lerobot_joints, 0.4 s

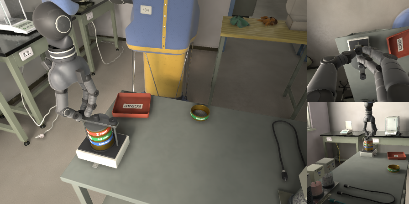R joints 127 9 -136 80 -57 42 -6, 896 -53 171, 0 0 -100, -96 27 0, 9, tips 0 -16 177, 15 21 178, -15 9 176. Torso joints 458. Base. Camera 1289 267 580, -75 -19 -63, -23 97 -1
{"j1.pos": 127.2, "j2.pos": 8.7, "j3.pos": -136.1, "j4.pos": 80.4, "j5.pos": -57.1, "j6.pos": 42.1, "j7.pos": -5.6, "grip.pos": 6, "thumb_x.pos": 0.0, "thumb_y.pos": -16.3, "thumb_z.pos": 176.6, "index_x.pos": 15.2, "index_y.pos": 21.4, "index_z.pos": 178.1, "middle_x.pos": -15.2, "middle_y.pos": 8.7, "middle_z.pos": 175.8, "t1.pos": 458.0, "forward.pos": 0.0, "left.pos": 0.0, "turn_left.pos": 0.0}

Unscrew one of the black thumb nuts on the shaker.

{"j1.pos": 131.7, "j2.pos": 5.7, "j3.pos": -144.8, "j4.pos": 84.0, "j5.pos": -44.3, "j6.pos": 45.6, "j7.pos": -47.3, "grip.pos": 0, "thumb_x.pos": 0.0, "thumb_y.pos": -7.3, "thumb_z.pos": 173.2, "index_x.pos": 15.2, "index_y.pos": 14.2, "index_z.pos": 176.1, "middle_x.pos": -15.2, "middle_y.pos": 9.1, "middle_z.pos": 176.0, "t1.pos": 459.1, "forward.pos": 0.0, "left.pos": -0.1, "turn_left.pos": 0.0}
